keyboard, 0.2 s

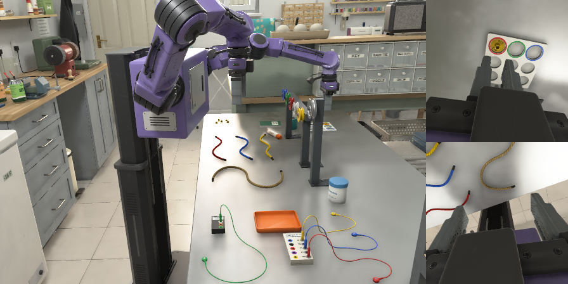R 72 270 1133, 0 100 0, -21 0 -98, 94. L 509 458 1644, 0 100 1, -1 1 -100, 19. Base. Camera 1348, -1 35 94, 100 4 0

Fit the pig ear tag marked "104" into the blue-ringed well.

B -5 0 0.3
